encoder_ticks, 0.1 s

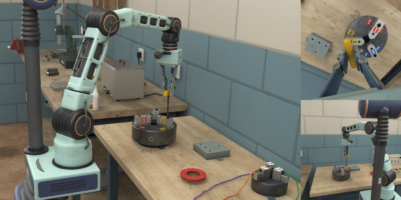R joints -29 18 -7 82 1 81 157, 483 196 245, 0 -1 -100, -70 71 -1, 16. Torso joints 293. Base. Camera -259 -1382 690, 37 89 -27, 93 -38 3
1716,2253,1968,2976,2065,2965,3840,16,293,0,0,2048

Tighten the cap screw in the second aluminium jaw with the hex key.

1749,2253,2007,2971,2057,2973,3578,0,293,0,0,2048
